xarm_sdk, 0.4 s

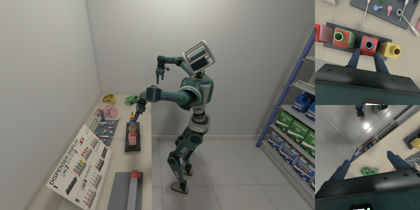R 401 -113 358, 0 0 -100, 0 100 0, 110. L 437 307 168, 29 21 -93, 54 -84 -2, 41. Base. Camera -108 1182 883, 33 -80 -50, -92 -40 4
right.set_servo_cartesian([401.0, -113.1, 357.8, 180.0, 0.0, 179.8])
right.set_gripper_position(850)
left.set_servo_cartesian([437.0, 306.9, 168.5, -179.0, -21.0, 32.2])
left.set_gripper_position(320)
base.move(0.0, 0.0, 0.0)

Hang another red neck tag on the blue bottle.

right.set_servo_cartesian([401.0, -113.0, 358.0, 179.9, 0.0, 179.8])
left.set_servo_cartesian([437.0, 306.9, 165.5, -179.0, -21.1, 32.2])
left.set_gripper_position(273)
base.move(-0.1, 0.2, 0.0)
